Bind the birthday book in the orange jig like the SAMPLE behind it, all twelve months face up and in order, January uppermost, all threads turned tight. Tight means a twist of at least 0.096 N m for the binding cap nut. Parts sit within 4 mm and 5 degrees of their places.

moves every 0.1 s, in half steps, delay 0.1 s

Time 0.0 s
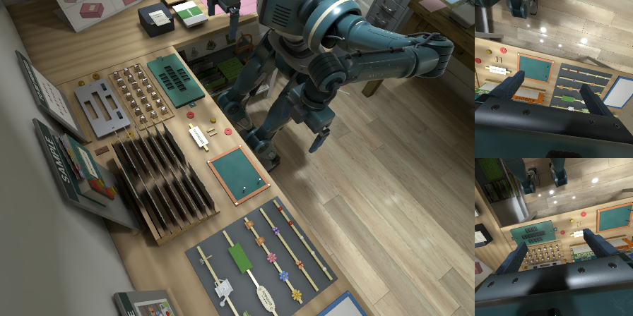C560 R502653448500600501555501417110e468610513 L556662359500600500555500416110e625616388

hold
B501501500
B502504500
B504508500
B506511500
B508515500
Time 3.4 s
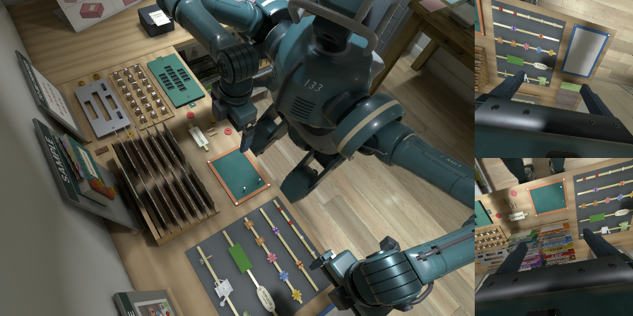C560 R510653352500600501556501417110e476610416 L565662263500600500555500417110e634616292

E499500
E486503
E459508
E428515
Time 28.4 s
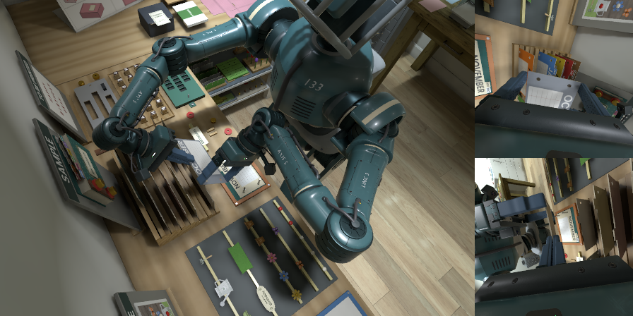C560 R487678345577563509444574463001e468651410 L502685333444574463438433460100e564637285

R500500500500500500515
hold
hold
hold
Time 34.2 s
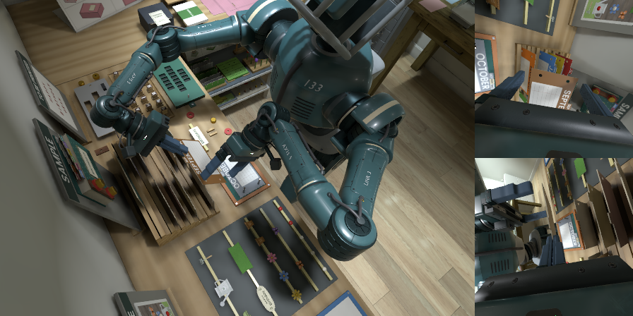C560 R483678351582556488444574463000e461656428 L505681335444574463438433459110e564634286

L480520491
L482520491
L489512494500500500486
L496506498
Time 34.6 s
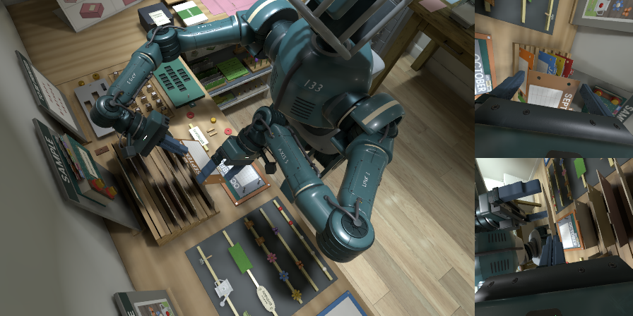C560 R483678351582556488444574463000e461656428 L502684333444574464438433459110e564636286

L498502499
hold
R500498500500500500516
hold
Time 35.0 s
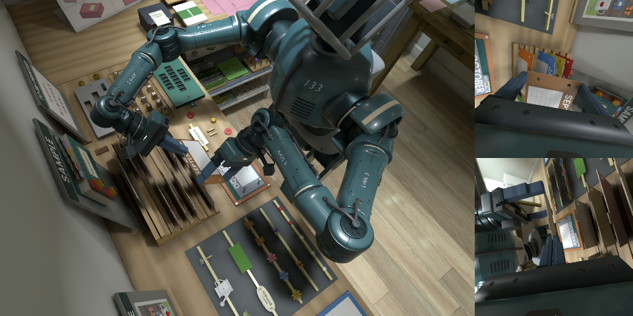C560 R483679351582556488444574464000e461656428 L501685333444574464438433459100e564637285

R500500500
hold
R497500501 L504502502
R488492501498500504500 L516514509501500498500
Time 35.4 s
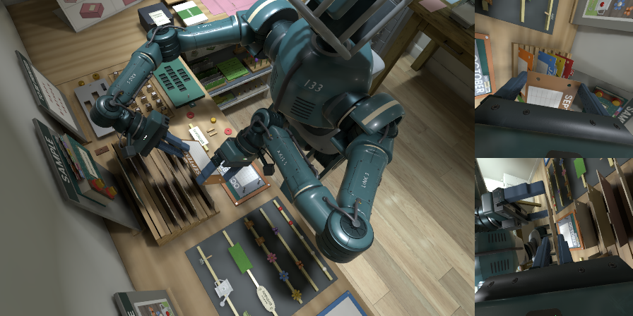C560 R483678351582556488444574464016e461656428 L501685333444574464437433459100e564637285

R482490499497498510500 L531532519503500495500
R497506494492496527500 L551558527513500480500e496520500
R516524488486494543500 L568576534523500462500
R526532485484494551500 L576584536529500454500
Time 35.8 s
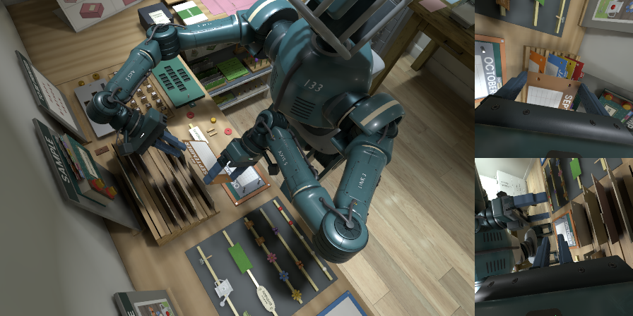C560 R481678350576563488438567460016e461653428 L508692337449580467433439457100e563639286

R528534481484494551500 L578584537530500453500
R528536481484492551500 L578580537530500453500
R528538481484492551500 L573574537529498454500
R525552484486494547500e500482500 L559556530523498465500
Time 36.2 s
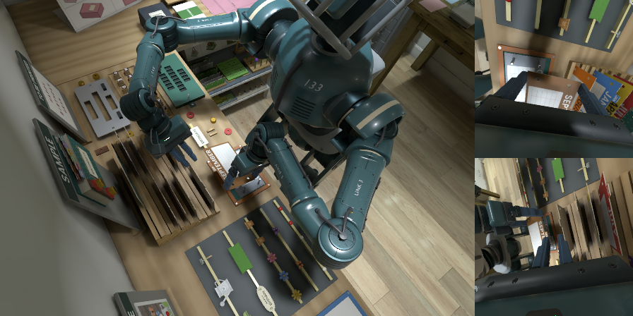C560 R487686347548586482420534450016e460649430 L524710345481597487418477447100e565649284

R523566487487496541500 L540538519517500477500
R515564492491498525500 L519520510509500487500
R507550499
R502530501
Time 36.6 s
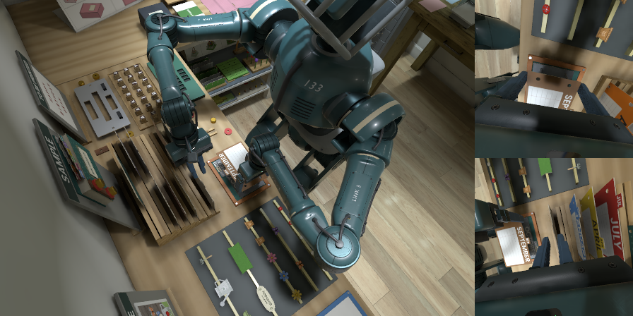C560 R492698344523594474417505445016e460648430 L534720350500600500416500445100e568656283

hold
R500500500
hold
hold
R500514500 L500510500
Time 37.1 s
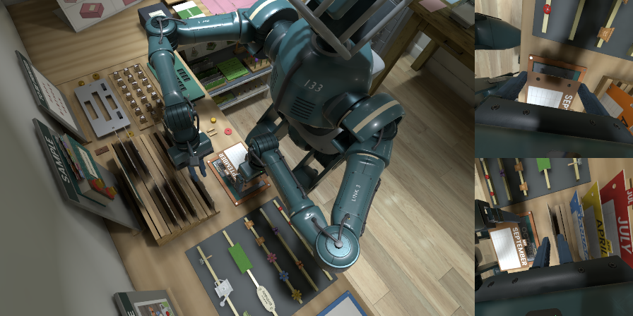C560 R492702344523594474417505445016e460650430 L534720350500600500416500445100e568656283

R502530501 L501520498
R504538505498498504500 L500528500
R506536506496498507500 L498534499e498512504
R504530505496500507500 L500538500499500502500
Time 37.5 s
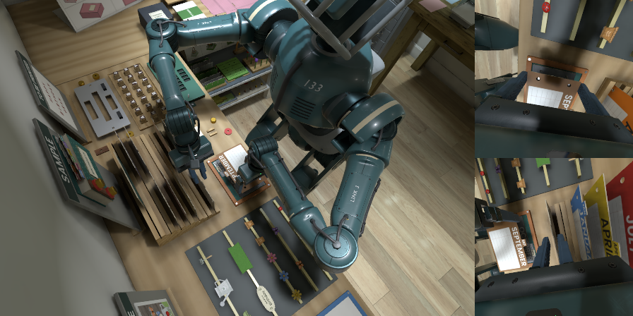C560 R492707345522594474417504445016e460653430 L534723350500600500416500445100e568659283

R504520502498500504484 L500536500499500502510
R502510501499500502500 L500522500
L500506500
hold
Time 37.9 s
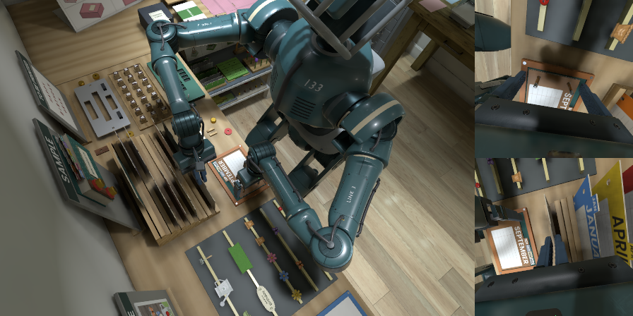C560 R493712345519594472417500444002e460655431 L534730350500600500416500445110e567662284

R500498500 L500498500
R500490500 L500482500
R500472500 L500460500
R498438499 L495430497498500504500
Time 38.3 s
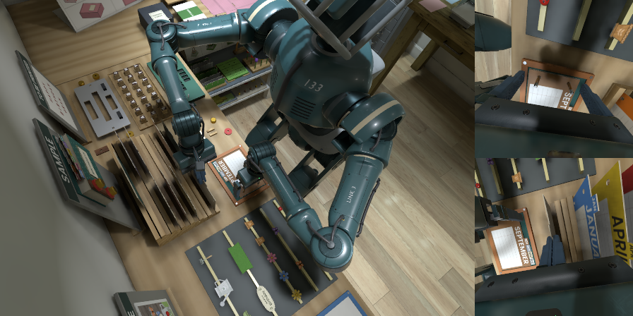C560 R493711345519594472417500445000e460654431 L534729350500600500416499445110e567661284

R498404499501500498500 L488408493494500511500
R498382499504500493500 L473400488486500522500
R498384499509500487500 L458402482478500533500
R494416499518500471500 L446402478475500539500e482430513
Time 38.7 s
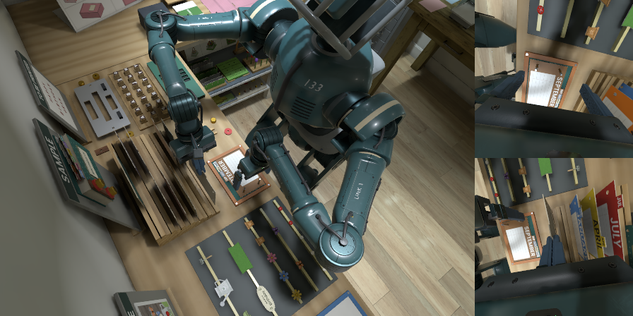C560 R493693345521594473417503445000e460646431 L531711348491599495417489445110e567651283

R488456501527500458500 L444402477474500540500e485428515
R484484500531500451500 L440402477473500542500
R487494500532500449500 L441406475473500542500
R487496500531500451500 L439432470476500537500
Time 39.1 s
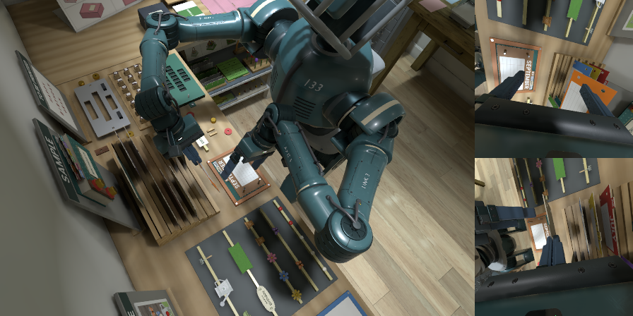C560 R490680345547588490422535449000e462644424 L518689343462589475426454451110e564636286

R485494499530500453500 L440460463480500528500
R488496498524500463500 L450492466489500517500
R492498498516502475500 L467516478
R496498500509502487500 L485516490
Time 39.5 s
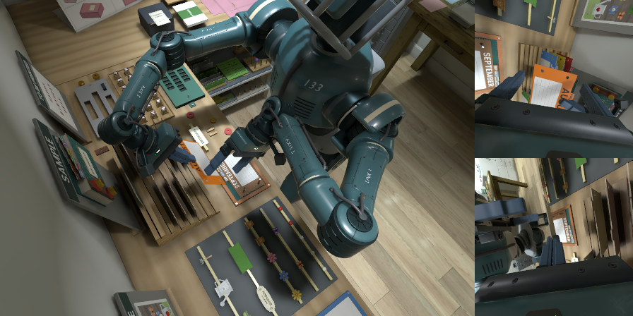C560 R487679345573567508440570460000e467649412 L506679336444575463438433459110e564632287

L495506497
hold
hold
hold
hold
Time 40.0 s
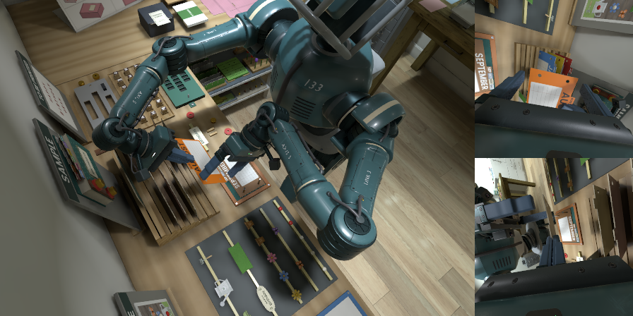C560 R487678345577563510444574464000e468650410 L504682335444574463438433459110e564633286

hold
L493510496500502500500
L486518492
L486516492
L489510494500500500486
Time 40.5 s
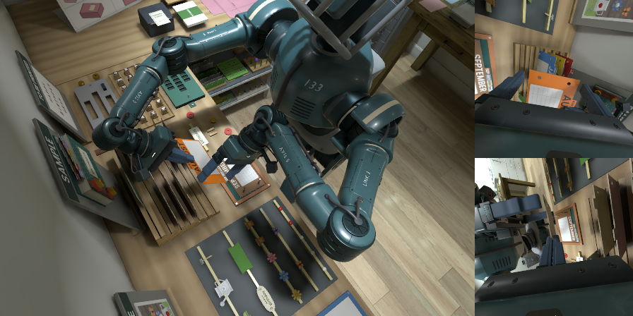C560 R487678345577563510444574464000e468650410 L502684334444574464438433460110e564635286

hold
hold
hold
R500500500500500500516
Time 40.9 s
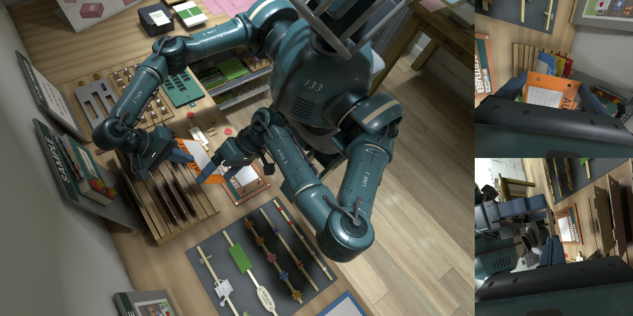C560 R487678345577563510444574463000e468650410 L501685333444574464437433460100e564636286

hold
hold
hold
R496498500 L502504501
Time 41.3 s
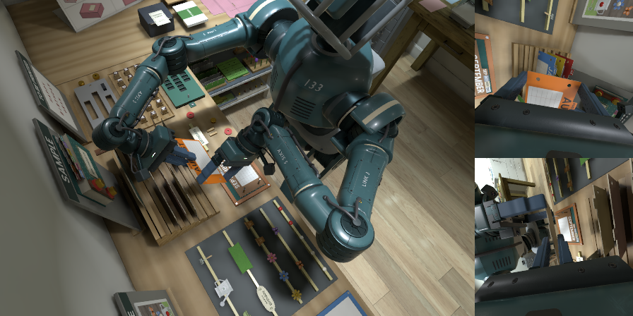C560 R487678345577563510444574464016e468650410 L501685333444574464437433460100e564636286

R480492494497500505500 L514516508501500498500
R466488486492500511500 L531534519503500495500e492508502
R459502475483500527500 L551556527513500480500
R457520466475500543500 L568574534524500463500
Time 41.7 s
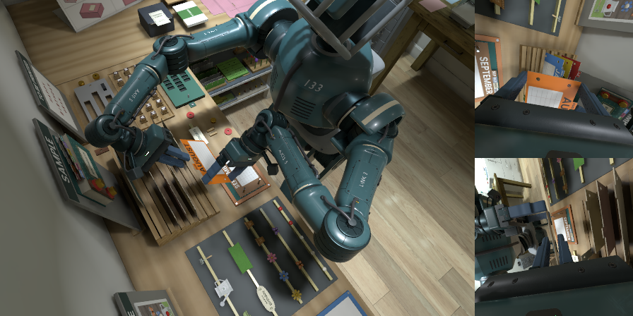C560 R482677342573568506439569460016e469648408 L506690336446577465435436459100e563637286

R456528456468498551500 L576584536529500454500
R456528456468498551500 L576584536530500453500
R455530457468500551500 L578580537530498453500
R458532459468500546500 L574574535529498454500
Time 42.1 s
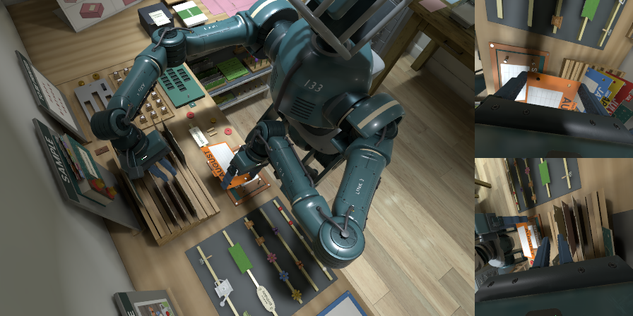C560 R472683333543589489421532447016e468644410 L522708344476596484419471448100e565646284

R470536470478500533500 L557558529523500465500
R483538484487500520500 L539540521515500476500
R495524493e496504507 L519520510507500488500
R498508499e499494502
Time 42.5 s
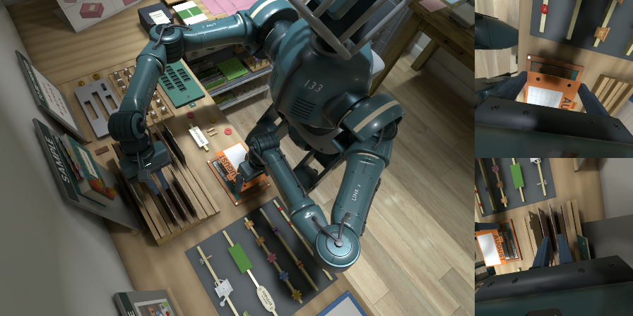C560 R467691328523594475417506444016e465645415 L533719350499600499416499445100e567655283

Re500496500
L500500500502500501500
hold
hold
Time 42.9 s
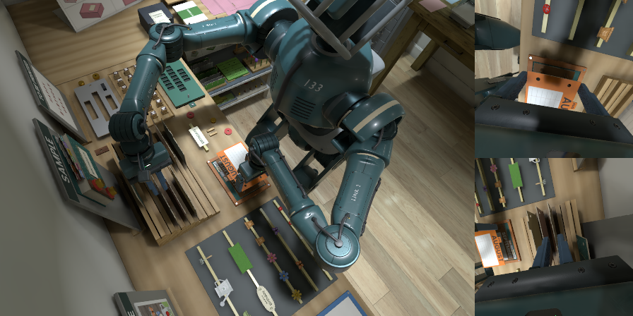C560 R467691328523594475417506444016e465644415 L534720350500600500416500445100e567656283

hold
R500514500499502502500 L498508499
R500530500 L499520497498498499500
R504538502498500504500 L500528500
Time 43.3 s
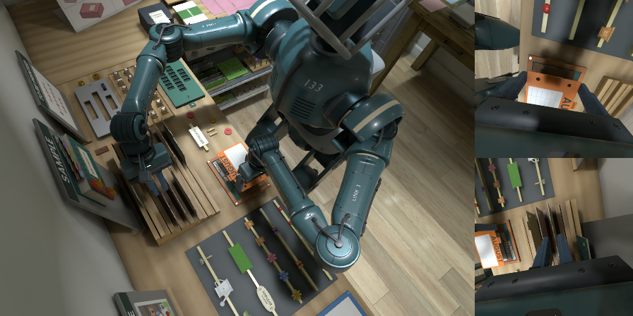C560 R467693328522594474417505445016e465645416 L534721350500600500416500445100e568656283

R505538503497500505500 L500530500500500500500e499512502
R505530503497500505500 L500536500e499512502
R504518502497500505484 L500536500500500500510
R502510501 L500522500
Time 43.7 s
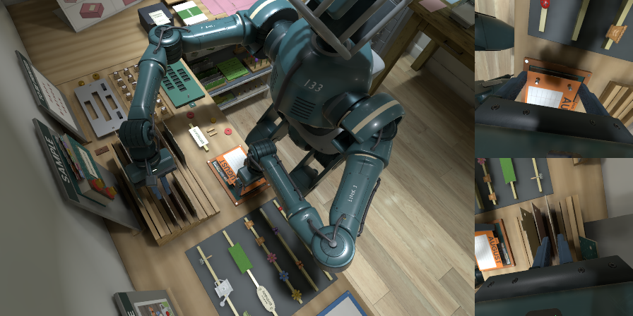C560 R468700328519594472416501445015e464648417 L534728350500600500416500445100e567659284

hold
hold
R500498500 L500498500
R500490500 L500482500
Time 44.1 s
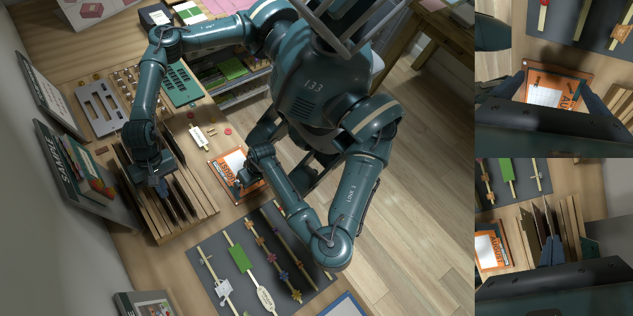C560 R468701328519594472417500445000e464648418 L534730350500600500417500445110e567661284

R500474500 L498460499
R498438499 L495430497497500505500
R500404500501500498500 L487408495494500511500
R505384503504500493500 L473400488486500522500
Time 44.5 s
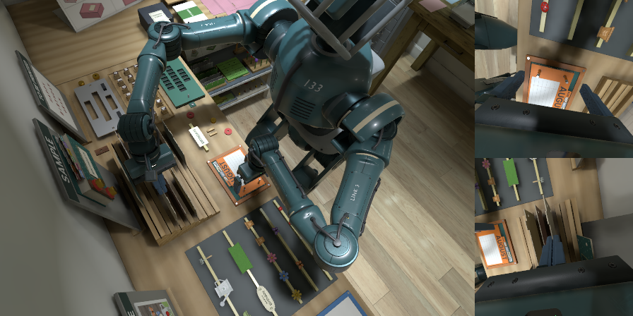C560 R468691328519594472417500445000e464645418 L533719349497600498417497445110e567656283

R511388508508500486500 L458402482478500533500
R527434521518500471500 L450406480475500539500
R543482534527500458500 L444404477474500540500e488428514
R547512539531500451500 L441404475473500542500
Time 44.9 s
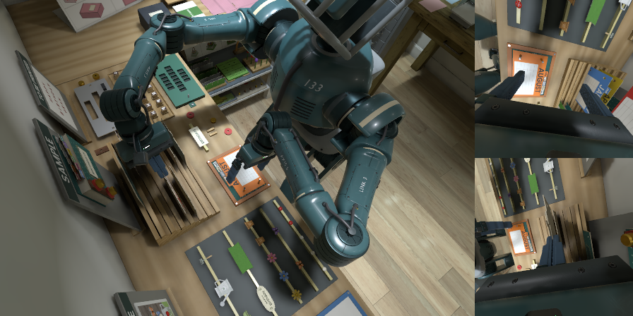C560 R472673332534592481418519446000e467636414 L523697345473595482421468448110e565642284

R548520542532500449500 L440406477473502542500
R548522542531500451500 L440430472477502535500
R545520538530500453500 L440460463480500528500
R534516530525500461500 L450494466488500518500
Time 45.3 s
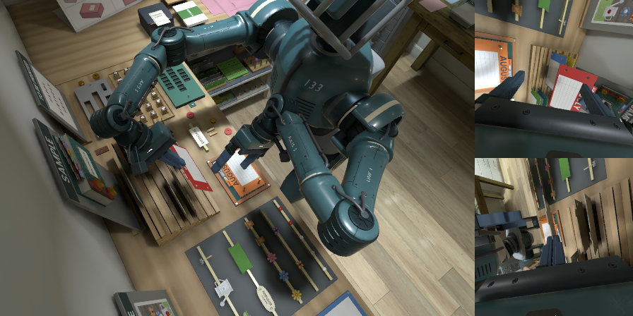C560 R482676341565576502432559456000e468644411 L510680339448578466434438457110e564630287

R524510520519500474500 L465514477
R513504509509500487500 L483516489
hold
hold
